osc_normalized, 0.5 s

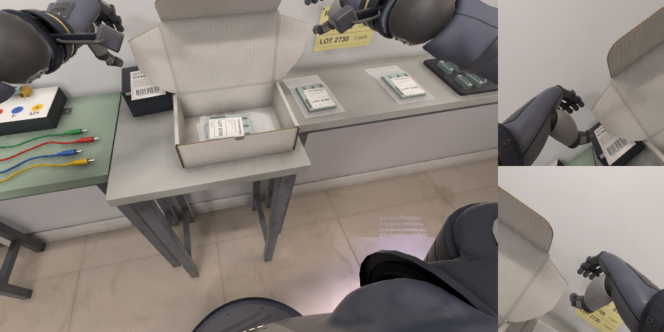R 566 -375 210, 68 2 -74, 74 -5 68, 42, tips 15 20 124, 21 76 125, 4 78 125, -12 80 122, -27 83 111. L 644 15 193, 53 -26 -81, -76 27 -59, 50, tips 15 -14 124, 21 -79 126, 4 -79 125, -13 -80 122, -28 -82 109. Base. Head -24 53. Camera 118 -30 426, 55 -24 -80, -40 -92 0

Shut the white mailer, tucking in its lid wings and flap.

[0.076, -0.003, -0.058, 0.014, 0.099, -0.012, -0.04, 0.000, 0.000, 0.000, 0.000, 0.000, 0.000, 0.000, 0.000, 0.000, 0.000, 0.000, 0.000, 0.001, -0.014, 0.002, 0.076, -0.070, 0.021, -0.014, -0.033, -0.003, -0.05, 0.000, 0.000, 0.000, 0.000, 0.000, 0.000, 0.000, 0.000, 0.000, 0.000, 0.000, 0.000, 0.000, 0.000, 0.000, 0.000, 0.000, 0.000, 0.000, 0.000]
